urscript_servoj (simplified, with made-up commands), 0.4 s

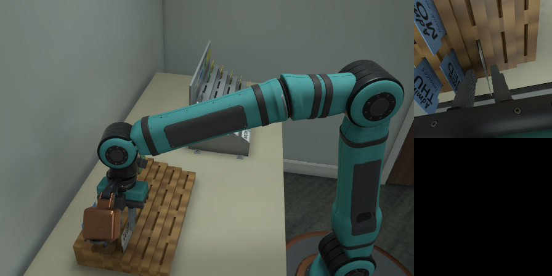R joints -12 7 100 8 71 -77, 704 160 121, 0 13 -99, -100 6 1, 24. Base. Camera 473 739 812, 5 -82 -58, -99 -9 4
servoj([-0.2013, 0.1201, 1.7514, 0.1344, 1.2439, -1.3517])
rq_move(198)
set_base([0.000, 0.000, 0.0000])

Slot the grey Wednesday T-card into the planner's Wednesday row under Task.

servoj([-0.2040, 0.1196, 1.7653, 0.1290, 1.2237, -1.3499])
rq_move(221)
